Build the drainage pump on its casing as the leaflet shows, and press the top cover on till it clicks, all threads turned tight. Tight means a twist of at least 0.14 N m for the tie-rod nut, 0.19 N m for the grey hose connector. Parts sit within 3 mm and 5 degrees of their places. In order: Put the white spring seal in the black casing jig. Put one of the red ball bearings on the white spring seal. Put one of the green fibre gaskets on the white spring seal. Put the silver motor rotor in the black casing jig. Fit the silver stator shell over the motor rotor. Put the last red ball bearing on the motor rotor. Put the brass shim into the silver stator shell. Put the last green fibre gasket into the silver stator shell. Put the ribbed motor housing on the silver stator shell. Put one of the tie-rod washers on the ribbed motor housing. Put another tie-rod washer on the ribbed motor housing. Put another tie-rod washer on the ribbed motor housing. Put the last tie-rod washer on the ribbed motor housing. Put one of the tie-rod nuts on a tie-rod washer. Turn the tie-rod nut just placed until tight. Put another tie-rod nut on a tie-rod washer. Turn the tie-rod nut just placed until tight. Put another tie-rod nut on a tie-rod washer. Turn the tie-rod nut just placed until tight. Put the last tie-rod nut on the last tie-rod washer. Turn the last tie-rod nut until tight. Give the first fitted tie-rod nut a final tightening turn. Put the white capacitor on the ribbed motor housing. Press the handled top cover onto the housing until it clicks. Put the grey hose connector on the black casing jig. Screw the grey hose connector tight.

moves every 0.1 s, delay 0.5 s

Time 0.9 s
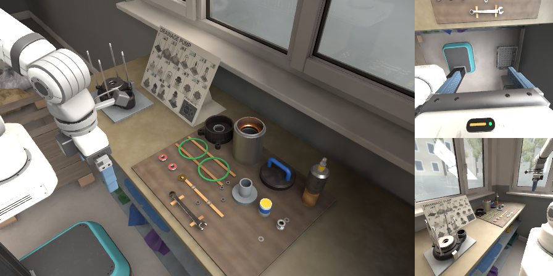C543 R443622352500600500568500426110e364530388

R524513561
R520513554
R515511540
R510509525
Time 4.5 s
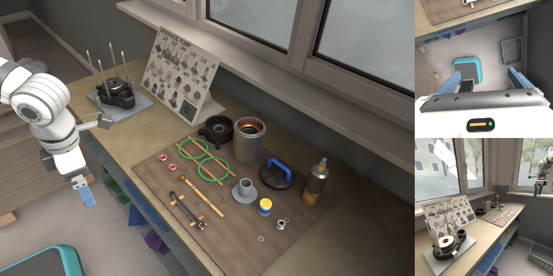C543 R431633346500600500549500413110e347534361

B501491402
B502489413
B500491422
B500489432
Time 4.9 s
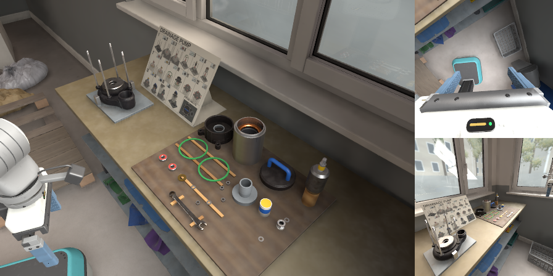C543 R425633317499600500528500404110e347534351

R500499501 B502486449
B502487461
B502487475
R500499502 B505486488
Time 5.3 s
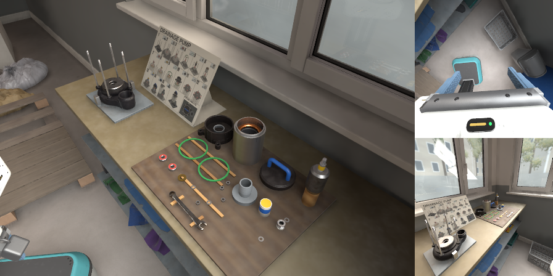C543 R413633292499600500507500400110e344534342

R502501501500499500500 B511486494
B520486502
R501500501 B529487511
B536488517
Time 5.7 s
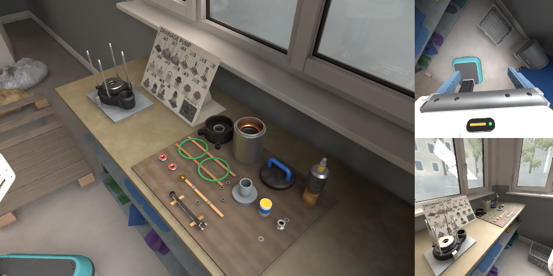C543 R404632281500600500495500400110e341534336

B541489518
B545490519
B548490519
B549491519
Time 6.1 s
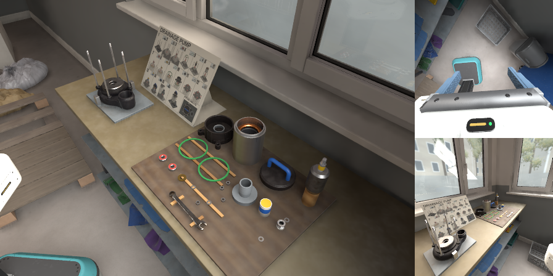C543 R409633276500600500492500400110e348534334

B548492519
B546492520
B542493520
B536493520
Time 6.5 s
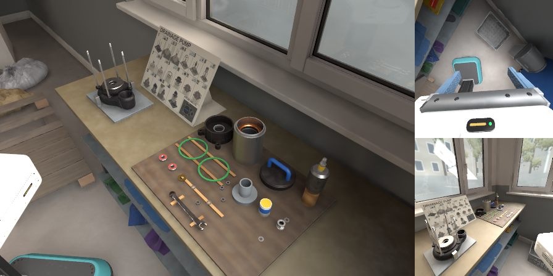C543 R428633274500600500492500400110e367534332

B529494520
B521494520
B512494520
B505494523
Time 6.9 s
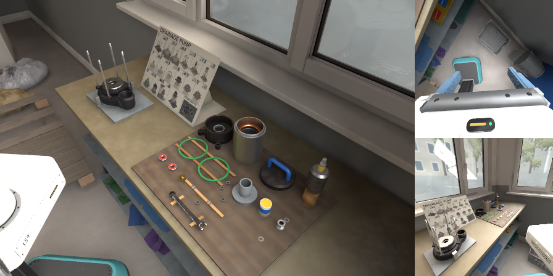C543 R447633273500600500492500400110e386534331

B504495525
B507496531
B510496545
R501500501 B512496561
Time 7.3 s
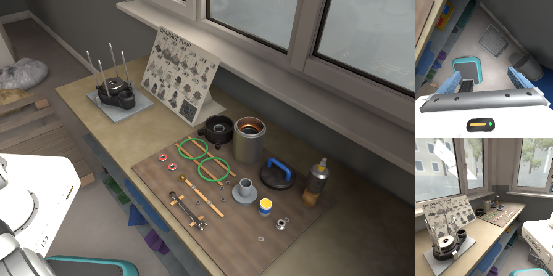C543 R457633273500600500493500400110e395534330

B515497577
R501500501 B517498591
R502501501 B520499604
R501500501 B521500613
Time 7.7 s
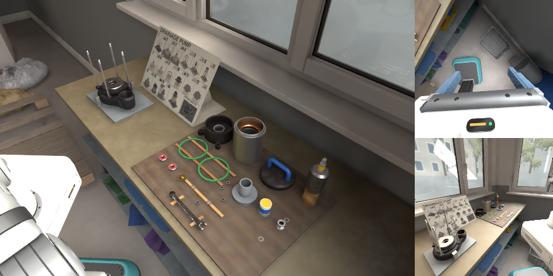C543 R461633276500600500496500400110e397534331

B523502620
B524502624
B524504625
B525507622
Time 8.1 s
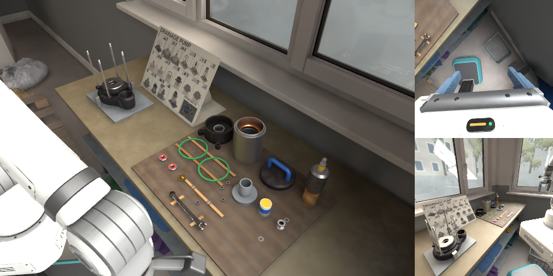C543 R480633294500600500512500401110e408534338

B522506616
B519507607
B519512586
B516513565
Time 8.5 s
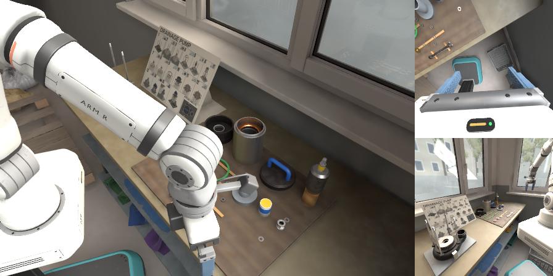C543 R500633324500600500535500406110e420534351

R500501500 B510511548
B508514530
B505516514
R500500502
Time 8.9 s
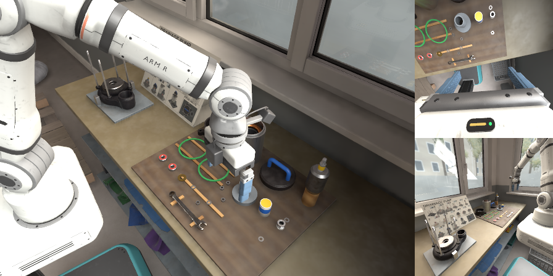C543 R513633363500600500559500419110e429534367

R500499495
hold
hold
hold
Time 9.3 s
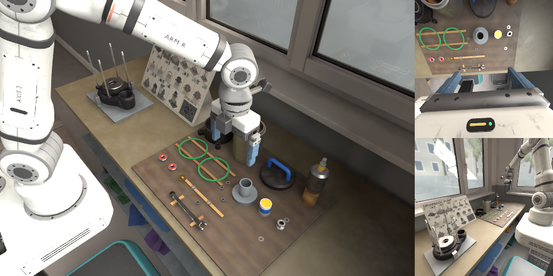C543 R516633378500600499567500425110e431534373

hold
hold
hold
hold
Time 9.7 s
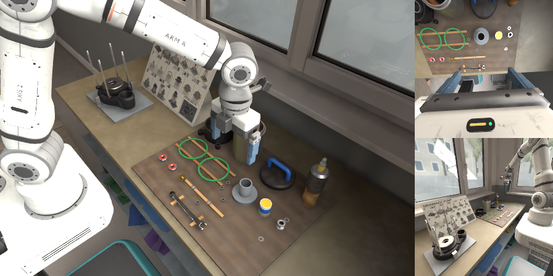C543 R516633378500600500567500426110e432534373

hold
R504500499500500500460 B500500500
R510503496500500500460
R521516492500500500460
